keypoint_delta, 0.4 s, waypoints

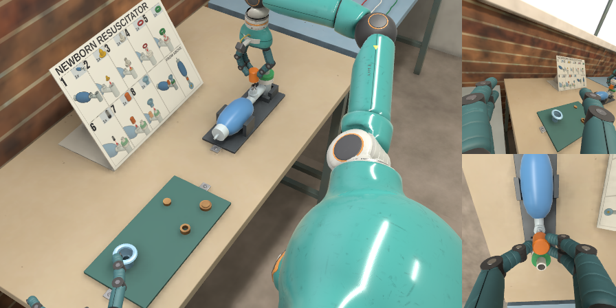R 73 962 1271, 1 100 1, -85 0 53, 17, tips 0 -16 145, 12 18 146, -12 19 147. L -247 846 533, -50 7 86, 85 -15 51, 126, tips 0 75 145, 12 -74 147, -12 -74 147. Base. Camera 1919, 1 71 70, 100 -1 0

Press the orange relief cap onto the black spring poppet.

R500504501488500507513500491t500520491i500484493m500483494 L500500500
